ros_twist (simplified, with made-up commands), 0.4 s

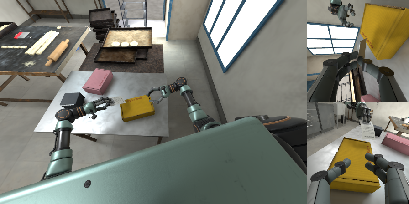R 501 -104 138, 3 93 -36, 97 6 25, 30, tips 0 -24 145, 12 23 146, -12 23 147. L 525 163 165, 33 -90 -29, -12 26 -96, 0, tips 0 6 145, 12 -6 147, -12 -6 146. Base. Camera 118 -18 746, 49 -14 -86, -28 -96 0

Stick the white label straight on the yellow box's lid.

right_twist: {linear: {x: 0.000, y: 0.000, z: 0.000}, angular: {x: 0.00, y: 0.00, z: 0.00}}
right_gripper: {position: 0.030}
right_thumb: {thumb_x: 0.000, thumb_y: 0.000, thumb_z: 0.000}
right_index: {index_x: 0.000, index_y: 0.000, index_z: 0.000}
right_middle: {middle_x: 0.000, middle_y: 0.000, middle_z: 0.000}
left_twist: {linear: {x: -0.040, y: -0.213, z: -0.013}, angular: {x: -0.04, y: -0.05, z: -0.61}}
left_gripper: {position: 0.000}
left_thumb: {thumb_x: 0.000, thumb_y: 0.000, thumb_z: 0.000}
left_index: {index_x: 0.000, index_y: 0.000, index_z: 0.000}
left_middle: {middle_x: 0.000, middle_y: 0.000, middle_z: 0.000}
cmd_vel: {linear: {x: 0.000, y: 0.000}, angular: {z: 0.000}}
